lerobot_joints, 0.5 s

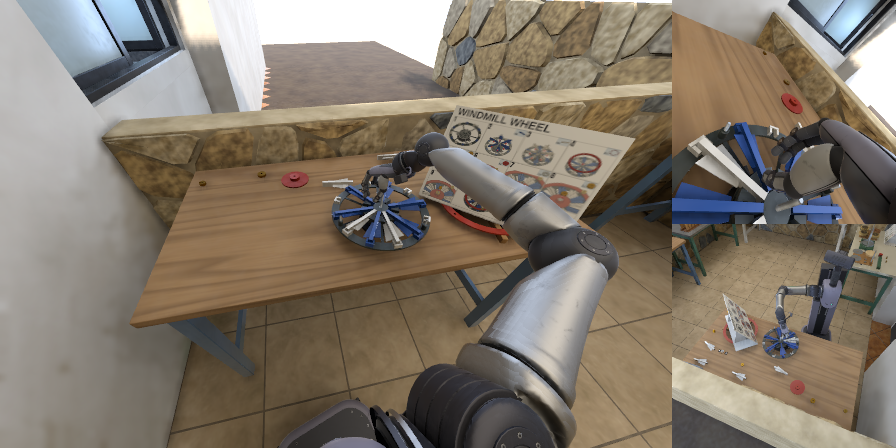R joints 120 77 66 86 -66 -58 -10, 530 -343 138, 0 21 -98, 96 29 6, 18, tips 13 24 104, 20 54 106, 5 55 105, -8 33 55. Torso joints 683. Base. Head -26 46. Camera 123 -37 537, 63 -30 -72, -43 -90 0
{"j1.pos": 120.4, "j2.pos": 77.5, "j3.pos": 65.8, "j4.pos": 86.0, "j5.pos": -66.2, "j6.pos": -58.1, "j7.pos": -9.9, "grip.pos": 22, "thumb_x.pos": 12.7, "thumb_y.pos": 24.3, "thumb_z.pos": 104.5, "index_x.pos": 19.9, "index_y.pos": 54.3, "index_z.pos": 105.6, "middle_x.pos": 5.0, "middle_y.pos": 54.6, "middle_z.pos": 105.1, "ring_x.pos": -8.4, "ring_y.pos": 33.4, "ring_z.pos": 55.1, "t1.pos": 682.7, "forward.pos": 0.0, "left.pos": 0.0, "turn_left.pos": 0.0, "pan.pos": -25.7, "tilt.pos": 45.7}

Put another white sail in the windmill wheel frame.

{"j1.pos": 120.5, "j2.pos": 77.7, "j3.pos": 65.8, "j4.pos": 86.1, "j5.pos": -66.2, "j6.pos": -58.1, "j7.pos": -9.8, "grip.pos": 22, "thumb_x.pos": 12.7, "thumb_y.pos": 24.5, "thumb_z.pos": 104.0, "index_x.pos": 19.9, "index_y.pos": 54.6, "index_z.pos": 105.6, "middle_x.pos": 5.0, "middle_y.pos": 55.1, "middle_z.pos": 105.7, "ring_x.pos": -8.4, "ring_y.pos": 33.4, "ring_z.pos": 55.2, "t1.pos": 682.7, "forward.pos": 77.7, "left.pos": -17.3, "turn_left.pos": 0.1, "pan.pos": -25.6, "tilt.pos": 45.7}
